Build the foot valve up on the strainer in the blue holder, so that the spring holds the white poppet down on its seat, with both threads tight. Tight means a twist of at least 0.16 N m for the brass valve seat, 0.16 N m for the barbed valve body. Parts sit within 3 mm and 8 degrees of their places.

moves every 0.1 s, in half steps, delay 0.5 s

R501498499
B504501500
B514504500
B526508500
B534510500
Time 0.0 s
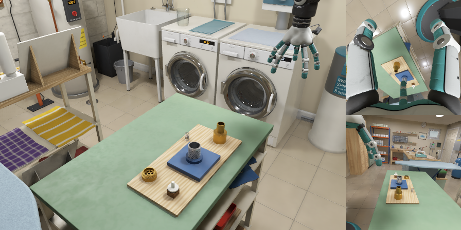C532 R614605498500600500454500411158t500410647i585472647m553573647r447573647l415472647e642472430

B534510500
B527508500
B514504500
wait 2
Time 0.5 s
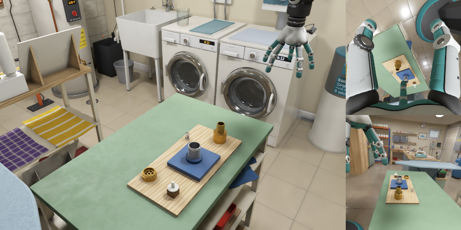C532 R609605499500600500454500411158t500410647i585472647m553573647r447573647l415472647e637472431

hold
hold
hold
hold
hold
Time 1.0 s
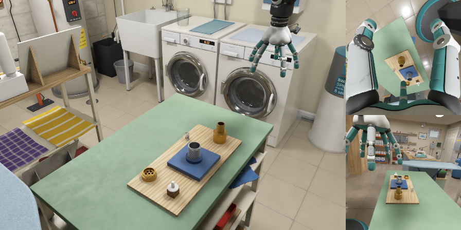C532 R597605501500600500454500411158t500410647i585472647m553573647r447573647l415472647e625472433

hold
R493500493500494500500t500502500i498501500m499498500r501498500l502501500
R482504487500486500500t500506500i494502500m497495500r503495500l506502500
R464508476500482500500t500509500i492503500m495493500r505493500l508503500
R446512466500482500500t500510500i491503500m494492500r506492500l509503500
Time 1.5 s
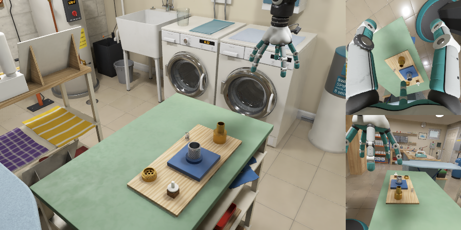C532 R596605502500600500454500411158t500410647i585472647m553573647r447573647l415472647e625473434

R428516455501480501500t500509500i490503500m494492500r506492500l509503500
R417520449501478501500t500507500i490503500m494492500r506492500l510503500
R414522447500478500500t500505500i490503500m494491500r506491500l510503500
R414524447499476501500t500505500i490503500m493491500r507491500l510503500
R414526447499474501500t500506500i490503500m493491500r507491500l510503500
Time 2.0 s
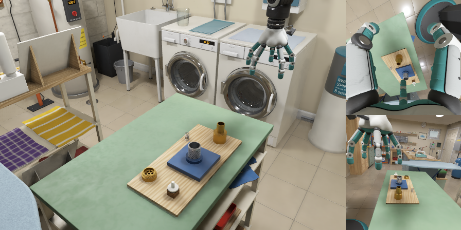C532 R591607498500600500463500407148t500418647i578475647m548566647r452566647l422475647e623473433

R412526448499474501500t500507500i490503500m493491500r507491500l510503500
R412526448500474503500t500508500i489504500m494491500r506491500l511504500
R414526447500472503500t500509500i489504500m494491500r506491500l511504500
R414526447499472501500t500509500i496502500m497496500r503496500l504502500
R414528447499472501500t500509500i496501500m497496500r503497500l504501500
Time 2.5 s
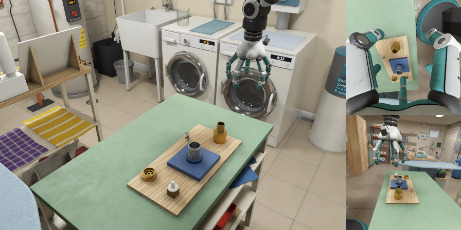C532 R570612485501600500482500402122t500428647i564479647m540555647r460555647l435479647e613475432

R415530448500470503500t500508500l503501500
R417532449500470503500
R417532449500470500500t500501499i498501499m498498499r501498499l502501499
R415534448500472500500t500505499i491503498m495493498r505493498l508503498
R417536449500472503500t500502500i499500500m500501500r500499500l500500499
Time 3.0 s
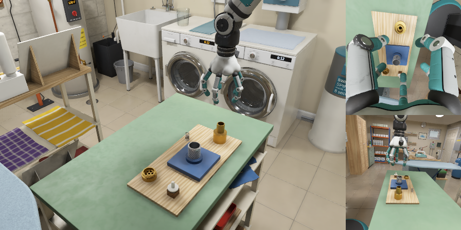C532 R543621469501600500510500401093t500442647i550484647m531542647r469542647l450484647e599481430

R418538451500470503500l498499500
R418540451499470501500i504499501r498503501
R419542452499472501500m501501500
R421546454500474503500
R424550454500474503500
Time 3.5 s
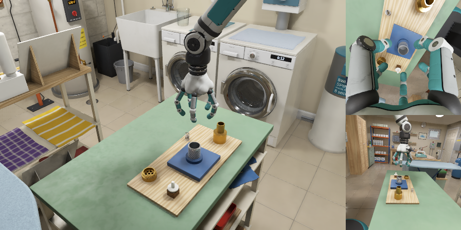C532 R519631455501600500537500407079t500450646i544486646m527537646r473538646l456486646e582491426

R426554454499476501500
R430560458499476501500
R439566464500476503500
R450568470500478503500
R467564479500480503500
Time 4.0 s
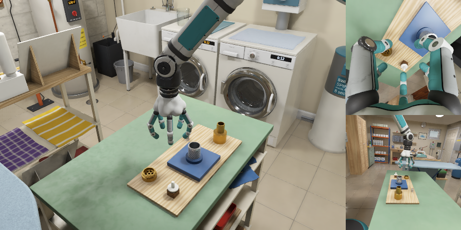C532 R496643441501600500561500421083t500450647i547485647m529540647r471540647l452485646e567507421

R482556490500482503500
R494538497500482503500
R501522501500484503500
R503508503
R504502502500498500500
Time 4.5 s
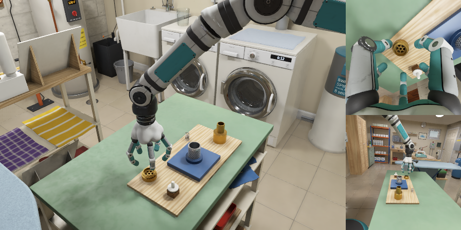C532 R479661430501600500577499436083t500450647i547485647m529540647r471540647l452485646e556530415

hold
hold
R501496501
hold
R503500500t500504500i496501500m498497500r502497500l503501501
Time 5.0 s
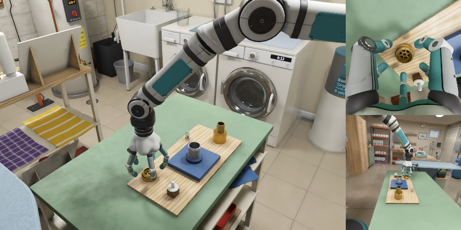C532 R477669429500600500584500446083t500450647i547485647m529540647r471540647l452485646e554539415

R503504500t500505500i495502500m497496500r503496500l504501501
R506508500t500505500m497496500r503496500l504501500
R506514500t500505500i495502500m497496500r503496500l505502500
R506520500t500506500i495501500m497496500r503495500l505502500
R506522500t500506500i495501500m497496500r503495500l505502500
R506522500t500506500i495501500m497496500r503495500l505501500
R506520500t500506500i495502500m497496500r503496500l505501500
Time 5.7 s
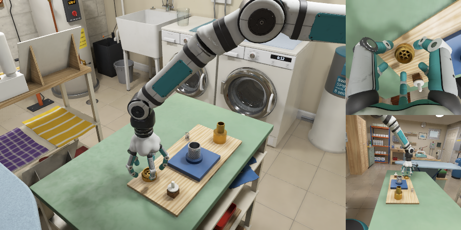C532 R478670429500600500584500446078t500453647i545486647m528538647r472538647l454485647e554540415

R506514500t500506500i495502500m497496500r503496500l505501500
R503506500t500506500i495502500m497496500r503496500l505502500
R501502501t500500499i495502500m497496500r503496500l505502500
R503502500i495502500m497496500r503496500l505502500
Ri499500500m500499500r501499500l505502500
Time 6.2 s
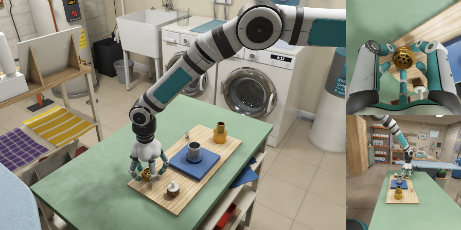C532 R478675429500600500584500446062t500462647i538488647m523532647r477532647l461488647e553544415

Rt500502500i497501499m499498499r502498499l502501499
Rt500506499i491503497m495493497r505493497l507502497
Rt500509497i486505494m492489494r508489494l512504494
Rt500510496i484505493m491487494r509488493l514505494
Rt500509497i485505494r509488494
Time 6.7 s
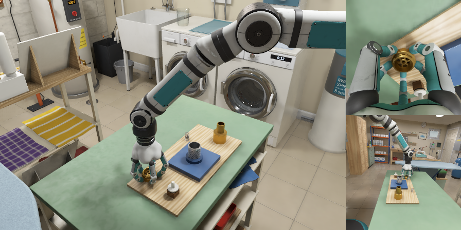C532 R478678429500600500584500446052t500465646i533489647m520528647r480527647l468490647e553546415

R503498500499502501500m492488495l513504495
R503492500
R503484500
R504466502
R510444505500502500500
R525430512
R543422520
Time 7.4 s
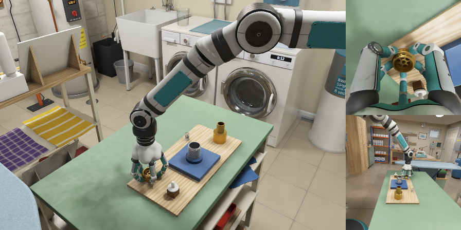C532 R478678429500600500584500446049t500468646i531489646m519527646r481525646l469490646e553546415

R560422526
R571432532500502500500
R581444536
R585454538
R587464539
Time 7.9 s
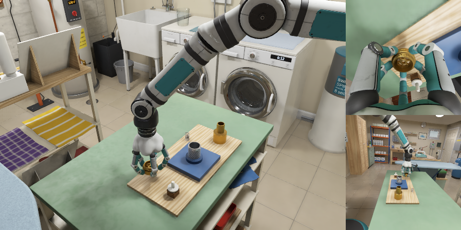C532 R481668430500600500583500445049t500467646i531489647m519527646r481525646l470490646e555535415

R585474538
R575484533500502497500
R561496527t500509496i486507494r509489495
R543506520500502500500
R527510511
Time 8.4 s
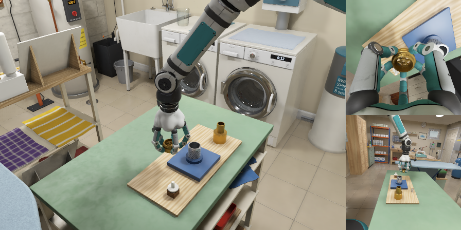C532 R500651439499600500583501444049t500467646i531489647m519527646r481525646l470490646e565511420

R513508505
hold
hold
hold
hold
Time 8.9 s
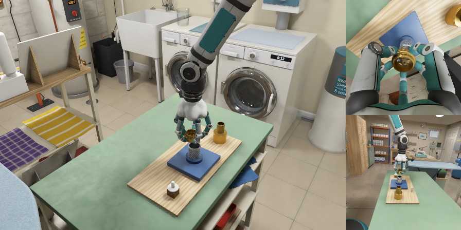C532 R517648447500600500582500443049t500468646i531490646m519527646r481525646l470490646e572502426

hold
R503496500
R504496502
R504496502
hold
R503496500
hold
R504498499
R506502497
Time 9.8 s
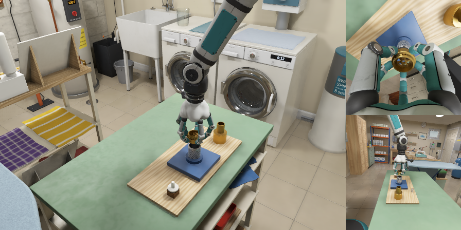C532 R519650448500600500582500443049t500468646i531490646m519527646r481525646l470490646e572503426

R504506496
R503508497
R501508501
R501508501
R503508500
R503508500
R504508502
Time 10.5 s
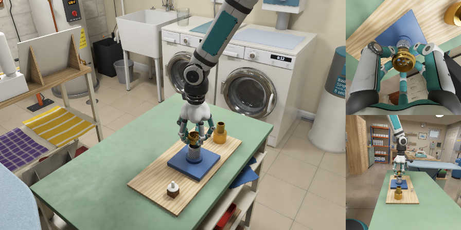C532 R520651447500600500582500443049t500468646i531490646m519527646r481525646l470490646e572503426

R504508502
R501508501
R501508501
R503508500
R503504500
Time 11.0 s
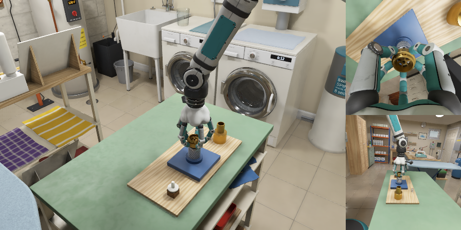C532 R519654447500600500582500443049t500468646i531490646m519527646r481525646l470490646e570505427

hold
hold
R503502500500516500500
R503502500500536500500
R503502500500564500500t500509496i487506495m493487494r509490495l512504495
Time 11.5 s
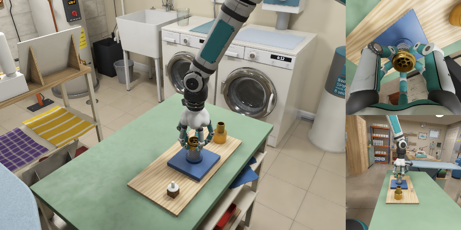C532 R519657447500600500582500443049t500468646i531490646m519527646r481526646l470490646e569507427

R504502502499590501500
R503502503499602501500
R503502503500604500500
R503502500500604500500
R503502500500604500500
R503502503500604500500
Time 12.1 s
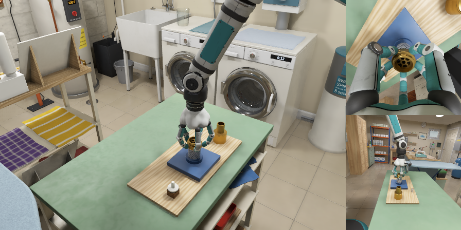C532 R519657447500600500564500423049t500468646i531490646m519527646r481526646l469491646e569508427

R504502502501604501500
R504502502501604501500
R504502502499604501500
R504502502499604501500i487507495m492488495r508488495l512502496
R504502502500604500500
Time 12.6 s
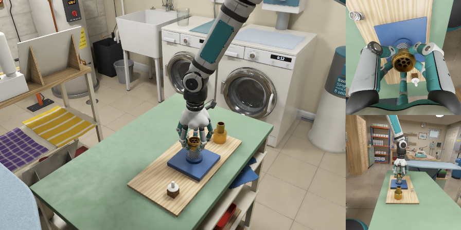C532 R519657448500600500483500401049t500468645i531490646m520527646r482526646l469491646e569508427

R504502502501604499500
R504502502500604500500
R506502503500604500500
R506502503500604500500
R506502500500604500500
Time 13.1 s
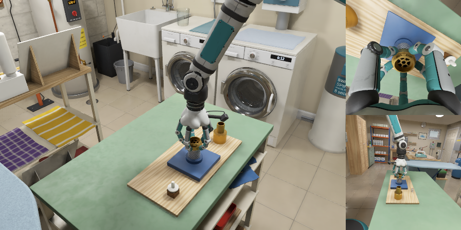C532 R519657448500600500405500467049t500468645i531490646m520527646r482526646l469491646e569508428

R506502500500604500500
R506502500501604499500
R506502500501604499500
R506502500500604500500
R506502500500604500500
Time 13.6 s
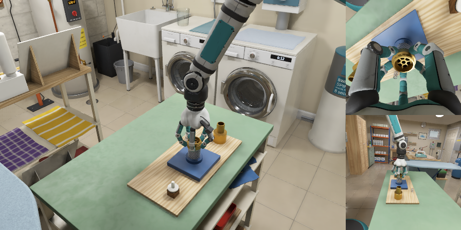C532 R520657448500600500420500560049t500468645i531490646m519527646r481525646l470490646e569508428

R506502500499604499500
R504502499499604499500
R504502499500604500500
R504502499500604500500
R504502499500604500500
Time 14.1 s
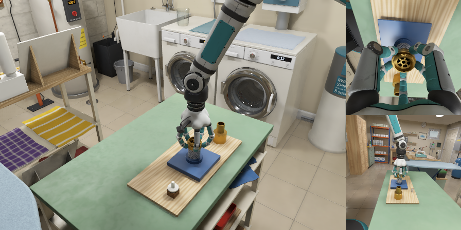C532 R520657448499600500504500600049t500468645i531490646m519527646r481525646l470490646e569508427

R503502500500604500500
R503502500500604500500
R503502500499578501500
R503502500499536501500
hold
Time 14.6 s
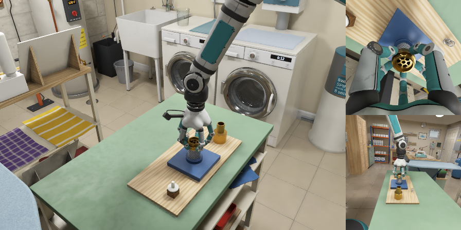C532 R520658447500600500579500561049t500468645i531490646m519527646r481525646l470490646e569508427

hold
R503498500
hold
Ri487507495m492487494r509489494l512504495
hold
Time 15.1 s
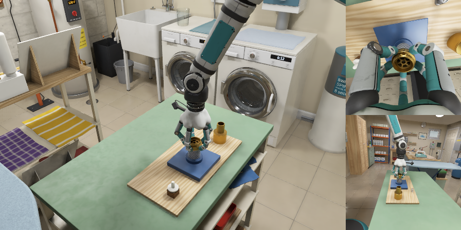C532 R519658447499600500599501483049t500468645i531490646m519527646r481525646l470490646e569508427

R503496500
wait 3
R503500500t500509497i488506496m493488495r508491495l511504496
R504502502500498500500t500504499i495503498m497495498r504496498l505502498
R504502502499496499500t500499500i500501500m500500501r500500501l500499500
R504502502499494499500i501500500m500501500r500501500l499500500
R504502502500486500500m501500500
R504502502500472500500t500499500i501500500m501500500r500501500l499500500
R504502502500442500500t500498500i502499500m502501500r499501500l499500500
R503500503499414501500t500496500i504499500m503503500r498503500l496499500
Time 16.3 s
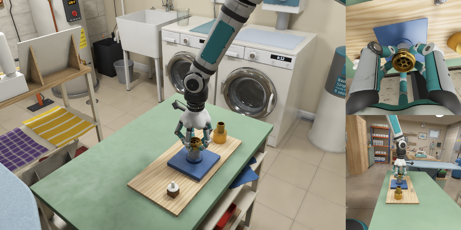C532 R519658447500600500598500483050t500467646i532490646m519527646r481526646l469490646e569508427

R501498501499400501500r498503499
R501496501500396500500
R503498500500396500500i501499500r499503500l498499500
R503498500500398500500
R503498500500398500500m500501500
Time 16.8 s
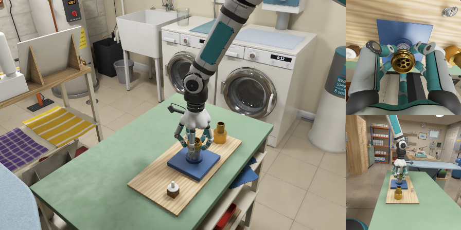C532 R520658448500600500599500516055t500464646i534489647m521529647r479528647l466489647e569508427

R501498501500396500500t500499501
R501498501500396500500
R503498500499398501500
R503496500499398501500
R501496501500398500500
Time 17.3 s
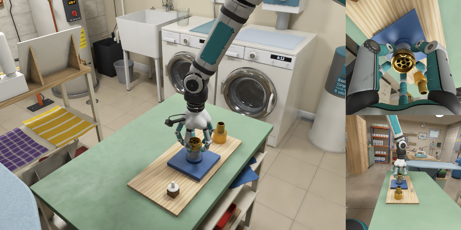C532 R520658448500600500542500591061t500461646i537488647m523531647r477531646l463488647e569508428

R501498501500396500500
R503498500500396500500
R504498502500398500500
R503496500500398500500
R503496500500396500500
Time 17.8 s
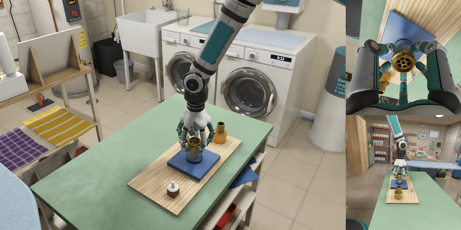C532 R520658448500600500457500590063t500460647i537488647m523532647r477532646l463488647e569508428

R503496500500396500500
R503498500500398500500
R501498501500398500500
R501498501500396500500
R503498500500396500500
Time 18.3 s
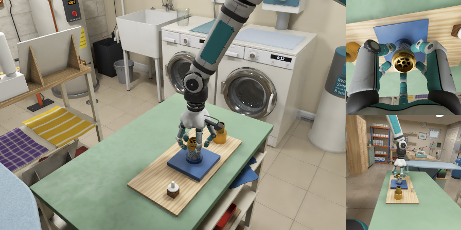C532 R520658448500600500400500505063t500460647i537488647m523532647r477532646l463488647e569508427

R503498500500398500500
R503498500500406500500
R503498500500440500500
hold
hold
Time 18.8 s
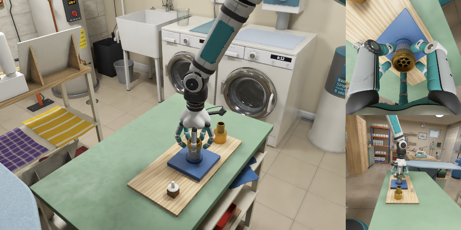C532 R520658448500600500440500420063t500460647i537488647m523532647r477532646l463488647e569508427

hold
Rt500504500i496501500m498497500r502497500l504501500
R501498501499504501500t500506500i495502500m497495500r502496500l505502500
R501498501499508501500t500506500i495502500r503496500l505502500
R503498500500510500500t500506500i495502500m497495500r503496500l505502500
